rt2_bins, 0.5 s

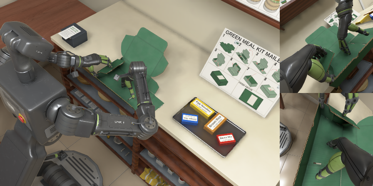R 464 -116 881, -7 -22 -97, 31 92 -23, 96, tips 15 -12 123, 21 106 124, 4 106 125, -13 107 121, -28 104 102. L 438 49 933, 45 -23 -86, -78 36 -50, 73, tips 16 -4 124, 20 -93 125, 4 -92 125, -13 -92 122, -27 -90 109. Base. Camera -288 -831 2084, 50 42 -76, 68 -73 5

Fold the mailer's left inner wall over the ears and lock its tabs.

0 128 128 128 128 128 128 0 128 128 128 128 128 128 129 129 128 128 128 128 128 128 128 127 130 133 152 173 142 43 128 129 128 129 130 129 128 128 128 128 128 128 128 128 128 128 128 128
